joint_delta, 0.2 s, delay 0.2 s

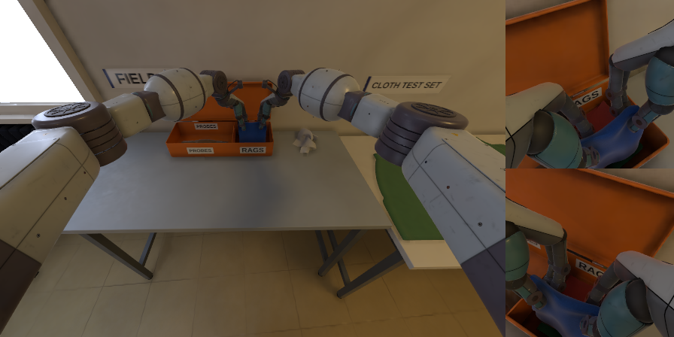R joints 105 20 -86 51 91 -56 26, 966 -40 972, -26 30 -92, 96 18 -21, 0, tips 22 50 152, 30 70 154, 6 71 154. L joints 105 21 -87 52 91 -57 28, 959 44 971, -27 -30 -91, -96 16 23, 0, tips 22 -50 153, 31 -70 154, 5 -70 154. Torso joints 482. Base. Head 0 45. Camera 196 0 1447, 71 0 -71, 0 -100 0

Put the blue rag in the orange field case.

R501494488485510516488499t501518493i500487495m500493497 L495494502487494511491499t502479492i499515494m501506497 T499 B500500500
